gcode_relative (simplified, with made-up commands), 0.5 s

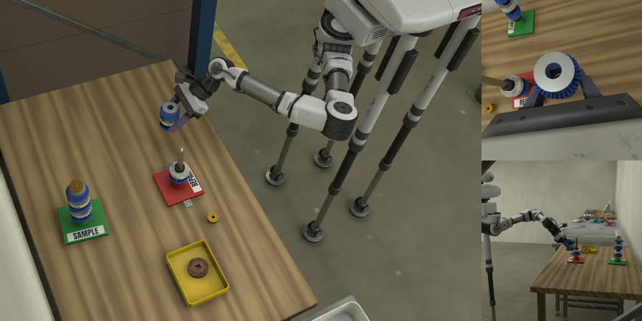R 796 -22 140, 70 -2 -71, -3 -100 0, 57. Camera 1291 928 1457, -38 -45 -81, -86 49 14

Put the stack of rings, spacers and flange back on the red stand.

G91 G1 X18.3 Y81.0 Z84.0 A0.0 B-0.4 C-0.1 S51.2
